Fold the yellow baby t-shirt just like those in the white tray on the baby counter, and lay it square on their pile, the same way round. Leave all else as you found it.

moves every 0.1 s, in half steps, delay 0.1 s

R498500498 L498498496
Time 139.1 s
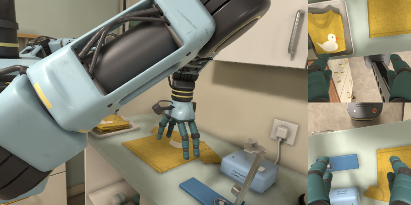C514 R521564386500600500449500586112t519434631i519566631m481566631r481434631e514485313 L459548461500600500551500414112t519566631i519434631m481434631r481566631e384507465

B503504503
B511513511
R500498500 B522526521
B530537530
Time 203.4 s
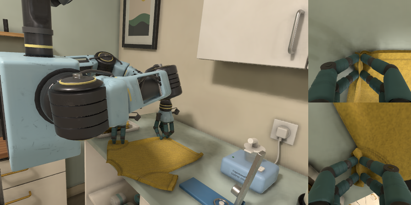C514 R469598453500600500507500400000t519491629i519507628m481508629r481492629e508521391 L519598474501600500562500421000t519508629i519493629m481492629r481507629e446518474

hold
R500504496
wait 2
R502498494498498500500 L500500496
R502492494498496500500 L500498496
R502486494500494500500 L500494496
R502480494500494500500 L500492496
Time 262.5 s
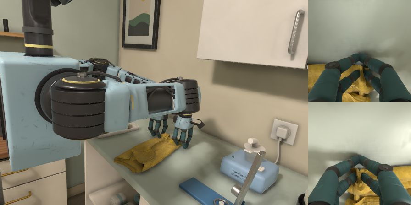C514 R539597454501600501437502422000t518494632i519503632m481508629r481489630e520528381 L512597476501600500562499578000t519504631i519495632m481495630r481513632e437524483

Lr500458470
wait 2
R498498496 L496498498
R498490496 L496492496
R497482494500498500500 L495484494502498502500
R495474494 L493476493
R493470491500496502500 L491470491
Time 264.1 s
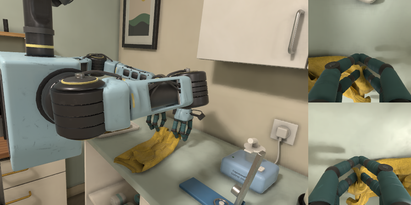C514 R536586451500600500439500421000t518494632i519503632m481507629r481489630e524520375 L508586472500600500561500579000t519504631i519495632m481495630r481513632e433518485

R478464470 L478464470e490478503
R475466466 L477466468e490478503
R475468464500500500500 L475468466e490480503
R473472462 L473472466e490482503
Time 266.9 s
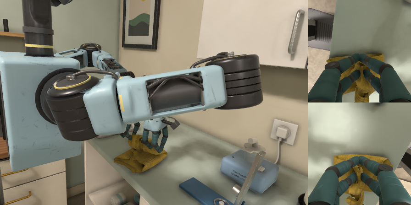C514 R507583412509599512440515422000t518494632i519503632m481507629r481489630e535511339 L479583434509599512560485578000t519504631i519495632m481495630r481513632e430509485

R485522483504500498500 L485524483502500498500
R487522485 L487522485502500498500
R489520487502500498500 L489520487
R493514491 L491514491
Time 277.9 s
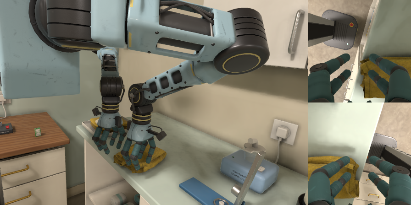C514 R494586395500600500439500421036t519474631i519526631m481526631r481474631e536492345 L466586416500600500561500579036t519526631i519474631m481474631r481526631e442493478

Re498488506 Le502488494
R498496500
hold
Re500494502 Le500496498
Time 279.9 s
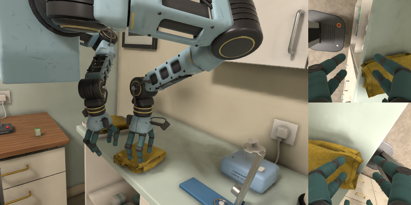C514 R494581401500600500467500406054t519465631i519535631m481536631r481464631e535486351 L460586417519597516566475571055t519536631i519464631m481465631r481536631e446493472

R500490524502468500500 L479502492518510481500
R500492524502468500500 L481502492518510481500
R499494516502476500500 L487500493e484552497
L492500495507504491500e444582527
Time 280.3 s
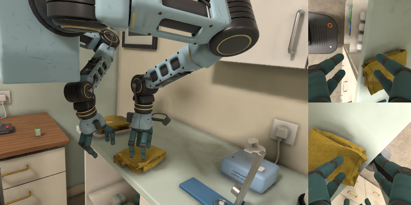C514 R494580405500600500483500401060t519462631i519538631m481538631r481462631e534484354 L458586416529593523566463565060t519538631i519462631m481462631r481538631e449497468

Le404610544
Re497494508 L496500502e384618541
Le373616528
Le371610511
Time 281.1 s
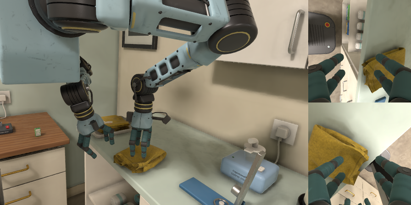C514 R494580406500600501486501401060t519462631i519538631m481538631r481462631e534483355 L458586415530592524566462564061t519538631i519462631m481462631r481538631e419526474

Le381568440
Le383560430
L498500502e388552419
Le393544409
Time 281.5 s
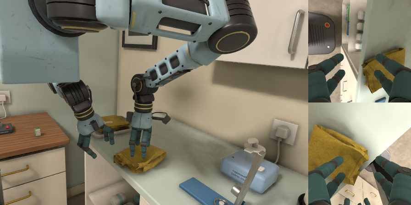C514 R494580406500600501486500401060t519462631i519538631m481538631r481462631e534483355 L458586415530592524566462564061t519538631i519462631m481462631r481538631e395540463

Le396536399
Le403528388
Le408518378
R500498504500494498500t500498500i500502500m500502500r500498500 L494502500506502495500t500502500i500498500m500498500r500502500e421506393
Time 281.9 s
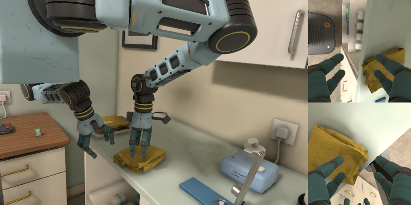C514 R494580406500600500486500401060t519462631i519538631m481538631r481462631e534483355 L458586415530592524566462564061t519538631i519462631m481462631r481538631e380545447

R499498512500484498500 L490502497511504489500
R498498522500472500500 L487504493517506483500
R498498528500462500500 L485504491520506480500
R499500532500456500500 L485508487522506478500
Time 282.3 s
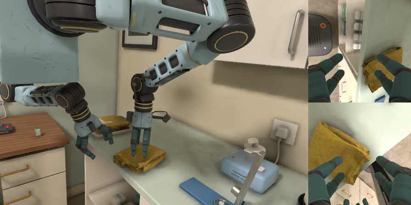C514 R494580408500600500495500400063t519460631i519539631m481540631r481460631e534483356 L456586415535589528565455561064t519540631i519460631m481460631r481540631e373545439

R499500532500452500500 L485510483522504476500
R499502534500452500500 L486514481524504476500
R497504534500452500500 L486516477524504476500
R499506536500452500500 L488518477522504476500
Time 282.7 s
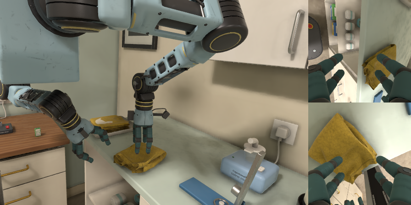C514 R495580413500600500520500402063t519460631i519540631m481540631r481460631e532483360 L455588413547580538560440553064t519540631i519460631m481460631r481540631e369543439

R499506536500452500500 L488518477522504476500
R499508534502452500500 L490518479522504476500
R497508532502452498500 L490518479522504476500
R498508526502454498500 L490516479522504476500
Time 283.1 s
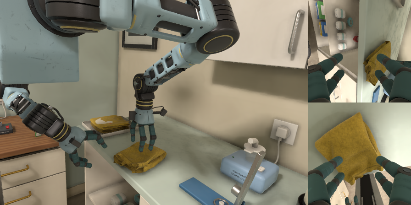C514 R495581419500600500548500412063t519460631i519540631m481540631r481460631e530484366 L453591410559566547551425542064t519540631i519460631m481460631r481540631e368543437

R496508522500454498500 L492516479520504476500
R497508518500458500500 L494514481520502480500
R497510514500462500500 L493512483516502481500
R497510510500468500500 L495508486513500485500
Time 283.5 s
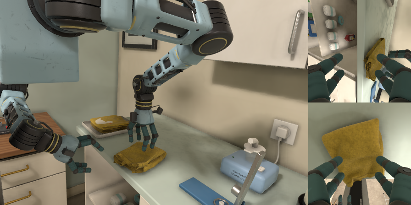C514 R494583422500600500565500424063t519460631i519540631m481540631r481460631e528485368 L452593407566554552543416534064t519540631i519460631m481460631r481540631e368543436

R498510506502476500500 L495506488511502487500
R498510506502482500500 L497506488509500489500
R498512504502488500500 L497506490509500489500
R498512504500490500500 L497506490509500489500
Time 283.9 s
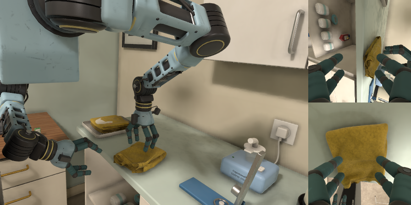C514 R494584424500600500575500434063t519460631i519540631m481540631r481460631e527486370 L452594405570546555536411528064t519540631i519460631m481460631r481540631e370544434

R498512502500490500500 L497504492509500489500
R498512502500490500500 L499504492509500491500
R498512500500492500500 L499502492507500491500
R498510500500492500500 L499502492507500493500
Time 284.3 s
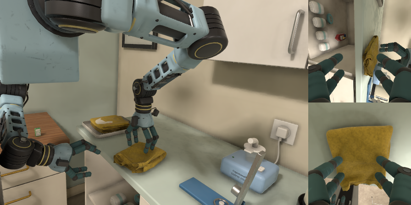C514 R494587425500600500579500438063t519460631i519540631m481540631r481460631e527488371 L452594404572539557531408524064t519540631i519460631m481460631r481540631e371545432

R498510498 L498502494505500492500
R498508498500494500500 L498502494504500494500
hold
hold
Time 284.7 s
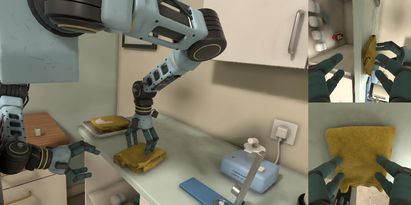C514 R494588424500600500581500441063t519460631i519540631m481540631r481460631e526489371 L452595403574534558527406521064t519540631i519460631m481460631r481540631e372545430

hold
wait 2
R498504500
R498508500
R500514500
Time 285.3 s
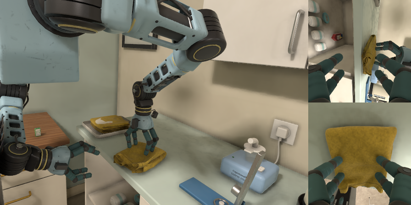C514 R494589425500600500581500441063t519460631i519540631m481540631r481460631e526489371 L452595403574534558527406521064t519540631i519460631m481460631r481540631e372545430

R500516500
R500518500e493504509
R498516500500500498500e493506507
Re496502506
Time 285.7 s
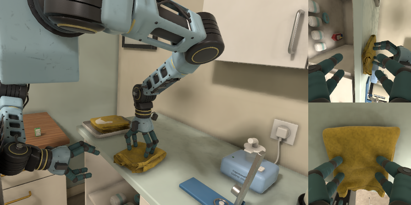C514 R494591425500600500581500442063t519460631i519540631m481540631r481460631e525491372 L452595403574534558527406521064t519540631i519460631m481460631r481540631e372545430

hold
R498502498
hold
hold
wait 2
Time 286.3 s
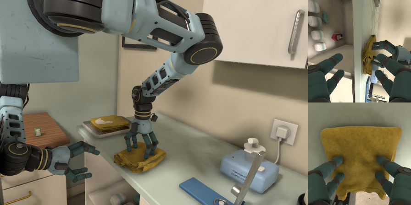C514 R494593425501600500581499441063t519460631i519540631m481540631r481460631e525491373 L452595403574534558527406521064t519540631i519460631m481460631r481540631e372545430

hold
R500500498
hold
hold
hold
R498502498
hold
R498500500
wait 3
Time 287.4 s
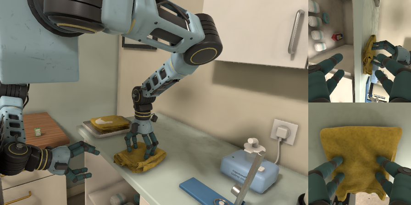C514 R494593425501600500581499441063t519460631i519540631m481540631r481460631e525491373 L452595403574534558527406521064t519540631i519460631m481460631r481540631e372545430

hold
R498500498
R498502498
R498504498
hold
R500504498
R500504498
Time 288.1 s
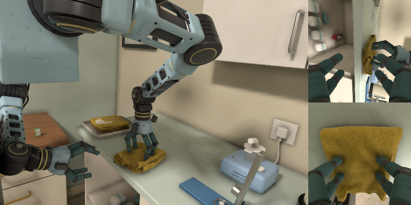C514 R494593425501600500581499441063t519460631i519540631m481540631r481460631e525491373 L452595403574534558527406521064t519540631i519460631m481460631r481540631e372545430

R500504498502502500500
R498504500
R498504500
hold
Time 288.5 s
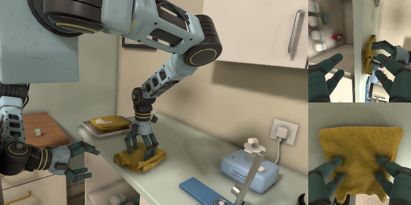C514 R494594425501600500581500441063t519460631i519540631m481540631r481460631e525492373 L452595403574534558527406521064t519540631i519460631m481460631r481540631e372545430

Ri500501500
Ri500501499
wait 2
R496500498i500501500
R492500497500502502500
R488500497500504502500
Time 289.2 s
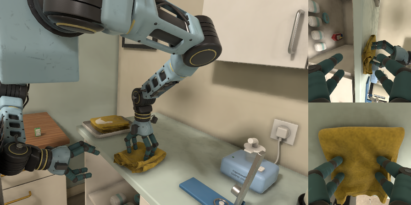C514 R494594425500600501581500441064t519460631i519540631m481540631r481460631e525492373 L452595403574534558527406521064t519540631i519460631m481460631r481540631e372545430

R486500497500506500500
R484500495500508500500
R482500495500508500500
R482500495500508500500
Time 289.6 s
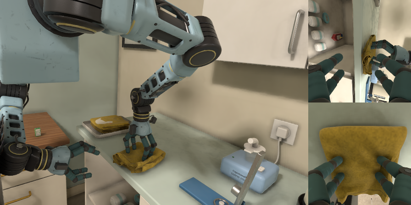C514 R492594424500600501579500438064t519460631i519541631m481540631r481460631e524493373 L452595403574534558527406521064t519540631i519460631m481460631r481540631e372545430

R480500494500508500500i500500501
R480500494500510500500
R478500494500510500500
R478500496500510500500i500499500
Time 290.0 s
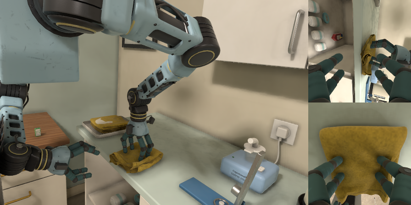C514 R490594424500600501576500435065t519460631i519541631m481540631r481460631e524493374 L452595403574534558527406521064t519540631i519460631m481460631r481540631e372545430

R476500496500510500500
R476500496500510500500
R476500494500510500500t500500499
R478500494500510500500
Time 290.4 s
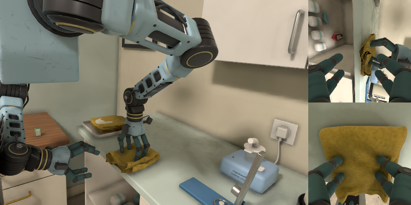C514 R486594424500600500572500431064t519460631i519540631m481540631r481460631e523493375 L452595403574534558527406521064t519540631i519460631m481460631r481540631e372545430

R478502494498510500500
R478502494498510500500
R478500494500510500500t500500501
R480500496500510500500
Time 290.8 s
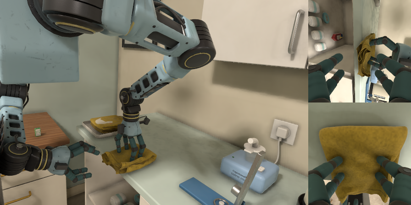C514 R483595423500600500568500426064t519460630i519540631m481540631r481460631e522494376 L452595403574534558527406521064t519540631i519460631m481460631r481540631e372545430

R480500496500508500500
R482500497500508500500
R482500495500506500500
R486500495500506502500
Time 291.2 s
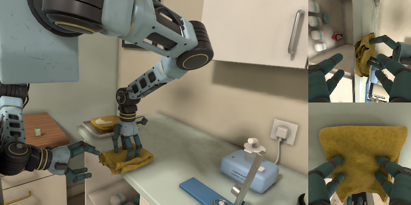C514 R480595422500600500565500424063t519460631i519540631m481540631r481460631e521495377 L452595403574534558527406521064t519540631i519460631m481460631r481540631e372545430

R488500497500506502500
R492500497
hold
R496500498t500499500
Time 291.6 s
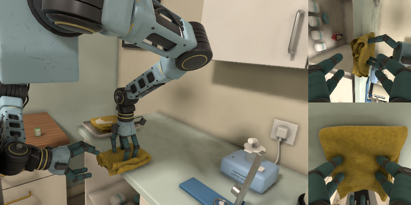C514 R478595422499600500562500422063t519460631i519540631m481540631r481460631e521495377 L452595403574534558527406521064t519540631i519460631m481460631r481540631e372545430

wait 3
Ri500500499
hold
L500500500i500501500m500501500r500499500
L504504500t500496500i500507500m500507500r500493500
Rt500500499 L508508503502500498500i500504500m500504500r500496500
L514512503t500493499i500511499m500511499r500489499
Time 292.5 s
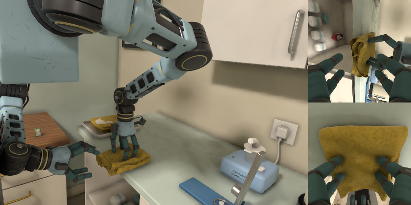C514 R478595422499600500562500421064t519460631i519540630m481540631r481460631e521495377 L452595404574534558527406521059t519538631i519463631m481463631r481537631e373546430

Ri500500501 L518514505t500497500i500502500m500502500r500498500
L522514506502500498500t500495499i500507499m500507499r500493499
L523514508502500496500t500499500i500501500m500501500r500499500
Rt500500501 L523514510t500496499i500506499m500506499r500494499
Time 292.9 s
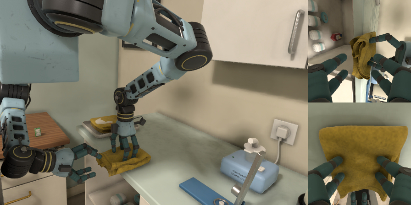C514 R478595422499600500562500421064t519460630i519540631m481540631r481460631e521495377 L455597405574533558526406520047t519533631i519469631m481469631r481531630e376546429

L525510514t500500501i500498500m500498500r500502500
L527508516r500502501
L527506516
L527506516
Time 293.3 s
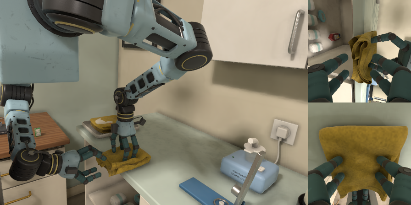C514 R478595422499600500562500421064t519460631i519540631m481540631r481460631e521495377 L459599407575531559525405519046t519532631i519470631m481470631r481530630e377547429

L527504518
L525504518
L523502518
L519502516
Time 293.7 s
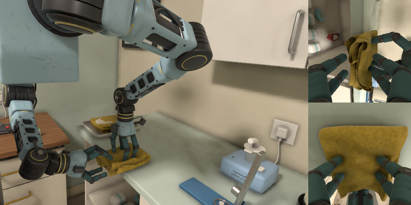C514 R478595422499600500562500421064t519460631i519540631m481540631r481460631e521495377 L463600409575531559525405519048t519532632i519468631m481468631r481532631e380548430

L515500511
Ri500499500 L509500507
hold
hold
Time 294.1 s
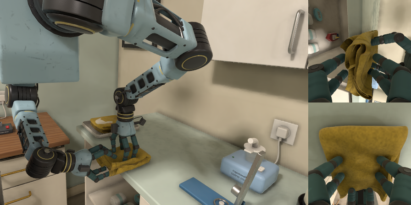C514 R478595422499600500562500421064t519460631i519540631m481540631r481460631e521495377 L466600412575531559525405519048t519532632i519468631m481468631r481532631e381548431

hold
hold
Rt500500499
hold
hold
hold
Rt500500501
hold
Ri500500499
Ri500501500
Ri500501500
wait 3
Ri500499500
Lt500498499i500502500m500502500r500497499
Lt500493498i500510499m500510499r500490498
